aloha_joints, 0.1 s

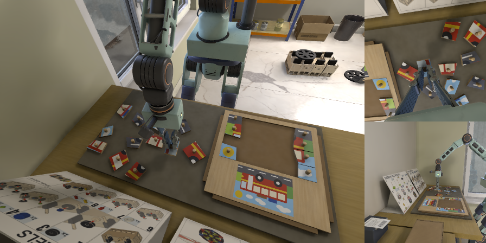R joints 7 42 7 94 -6 44 -5, 569 -14 85, 1 1 -100, 13 -99 -1, 11. Torso joints 369. Base. Camera 825 151 576, -57 -25 -78, -32 94 -7
[0.116, 0.730, 0.118, 1.635, -0.098, 0.770, -0.087, 0.08, 0.369, 0.000, 0.000, 0.000]

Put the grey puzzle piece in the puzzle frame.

[0.111, 0.697, 0.159, 1.679, -0.131, 0.764, -0.181, 0.00, 0.369, 0.000, 0.000, 0.000]
